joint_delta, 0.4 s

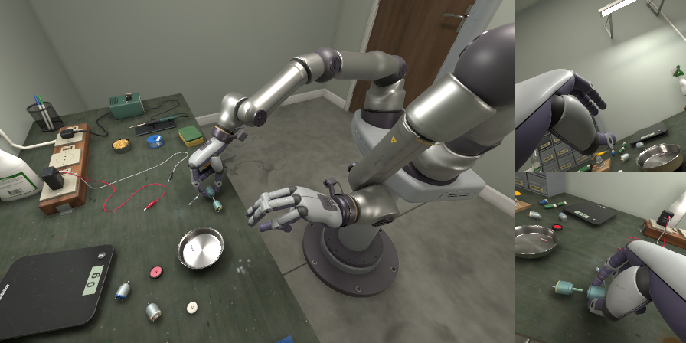R joints -30 81 40 -13 25 23, 701 191 26, -5 36 -93, 95 30 6, 0, tips 17 33 137, 24 67 138, 6 31 78, -11 28 70. L joints 19 39 135 -13 -97 -12, 569 395 147, 89 9 -45, -43 -18 -89, 42, tips 16 -22 137, 25 -81 138, 6 -81 138, -11 -31 88. Camera 593 657 524, -5 -73 -68, -100 8 0

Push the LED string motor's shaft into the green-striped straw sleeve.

R502507501499491500500t502511497i499489497m500500500r500500500 Lt500500500i500500500m500500500r500500500
